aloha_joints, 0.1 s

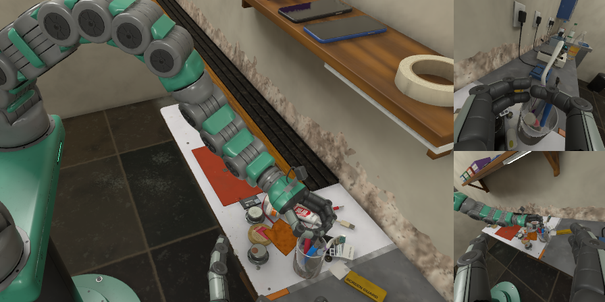R joints 37 11 24 21 27 29 -12, 542 -476 302, 59 75 -30, 69 -66 -28, 126, tips 0 -75 146, 12 74 147, -12 74 147. L joints -28 19 2 23 -42 -17 116, 738 -305 121, 52 -81 -27, -81 -57 14, 0, tips 0 10 129, 12 -6 130, -12 -6 130. Camera 432 -730 761, 16 74 -65, 98 -22 0
[-0.497, 0.335, 0.041, 0.408, -0.726, -0.289, 2.023, 0.00, 0.000, 0.010, 0.129, 0.012, -0.006, 0.130, -0.012, -0.006, 0.130, 0.652, 0.199, 0.419, 0.358, 0.478, 0.503, -0.208, 1.00, 0.000, -0.075, 0.146, 0.012, 0.074, 0.147, -0.012, 0.074, 0.147]

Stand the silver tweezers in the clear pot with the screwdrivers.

[-0.497, 0.337, 0.042, 0.409, -0.724, -0.291, 2.016, 0.00, 0.000, 0.006, 0.126, 0.012, -0.003, 0.128, -0.012, -0.002, 0.128, 0.652, 0.199, 0.419, 0.358, 0.478, 0.503, -0.208, 1.00, 0.000, -0.075, 0.146, 0.012, 0.074, 0.147, -0.012, 0.074, 0.147]
